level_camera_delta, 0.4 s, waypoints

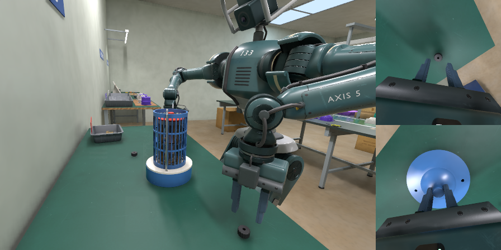R -85 275 915, 0 100 0, -7 0 -100, 27. L 135 255 322, -1 100 1, 82 1 -57, 40. Base. Camera 320, 1 24 97, 100 -4 0

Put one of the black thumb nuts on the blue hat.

R500412492500500500473 L500534503 B500500500
